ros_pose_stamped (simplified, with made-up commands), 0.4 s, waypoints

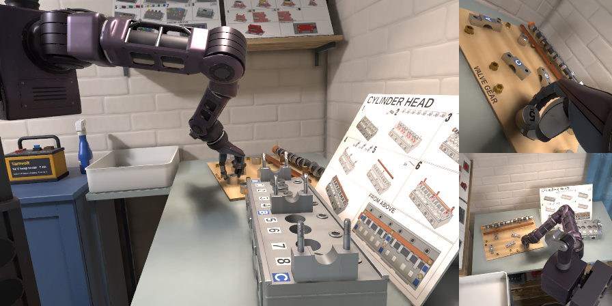R 472 -225 37, -1 1 -100, 97 -26 -1, 30, tips 13 17 105, 20 60 105, 6 59 105, -8 34 55, -18 33 49. Base. Camera -203 -811 294, 74 64 -21, 65 -76 -5
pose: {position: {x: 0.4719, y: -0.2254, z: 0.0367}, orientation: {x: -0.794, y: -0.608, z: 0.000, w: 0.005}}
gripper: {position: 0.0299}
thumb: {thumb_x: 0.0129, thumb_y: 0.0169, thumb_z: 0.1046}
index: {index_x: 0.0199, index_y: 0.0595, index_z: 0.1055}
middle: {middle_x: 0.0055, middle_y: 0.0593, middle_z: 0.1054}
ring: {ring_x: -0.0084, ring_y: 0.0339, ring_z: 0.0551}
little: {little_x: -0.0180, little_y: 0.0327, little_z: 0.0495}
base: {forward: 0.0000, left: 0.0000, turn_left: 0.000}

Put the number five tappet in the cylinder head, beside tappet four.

pose: {position: {x: 0.4709, y: -0.2273, z: 0.0610}, orientation: {x: -0.794, y: -0.608, z: 0.000, w: 0.004}}
gripper: {position: 0.0133}
thumb: {thumb_x: 0.0139, thumb_y: 0.0328, thumb_z: 0.1008}
index: {index_x: 0.0190, index_y: 0.0513, index_z: 0.1033}
middle: {middle_x: 0.0046, middle_y: 0.0501, middle_z: 0.1023}
ring: {ring_x: -0.0084, ring_y: 0.0339, ring_z: 0.0521}
little: {little_x: -0.0170, little_y: 0.0330, little_z: 0.0464}
